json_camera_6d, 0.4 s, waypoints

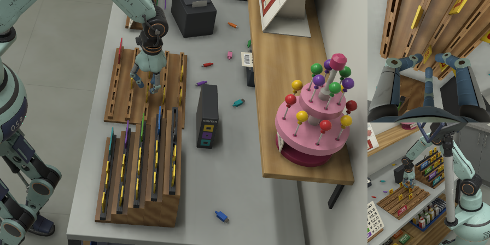R -112 -121 1764, -11 67 74, 99 9 6, 30, tips 0 -23 146, 20 12 146, -20 12 147. Base. Camera 2132, 11 -67 -73
{"arm": {"position": [-0.112, -0.121, 1.764], "rotation": [0.032, -0.740, 0.672, 0.994, 0.094, 0.057], "gripper": 0.030, "thumb": [0.000, -0.023, 0.146], "index": [0.020, 0.012, 0.146], "middle": [-0.020, 0.012, 0.147]}, "base": [0.000, 0.000, 0.000]}

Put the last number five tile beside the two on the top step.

{"arm": {"position": [-0.112, -0.119, 1.767], "rotation": [0.032, -0.740, 0.672, 0.994, 0.094, 0.057], "gripper": 0.029, "thumb": [0.000, -0.021, 0.147], "index": [0.018, 0.011, 0.146], "middle": [-0.017, 0.010, 0.147]}, "base": [-0.001, 0.000, 0.000]}
